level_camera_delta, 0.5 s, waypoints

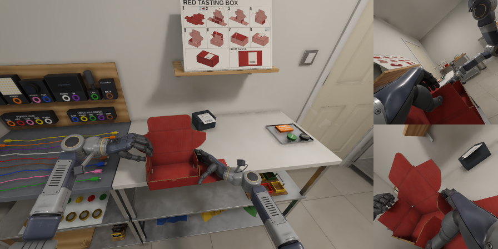R 30 529 424, -98 13 -14, -15 -5 99, 96, tips 15 -33 109, 21 125 111, 4 126 111, -12 122 112, -29 119 91. L -153 426 388, 71 70 10, -69 71 -10, 22, tips 15 -28 124, 21 -65 125, 4 -65 126, -12 -66 122, -28 -68 109. Base. Head -7 36. Camera 1396, 0 58 81, 100 0 0

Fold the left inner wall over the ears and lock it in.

R500501500500500501500t501502501i500498501m500500500r500500500l500500500 L506533500501500499504t500504500i500499500m500500500r500500500l500500500 B500500500
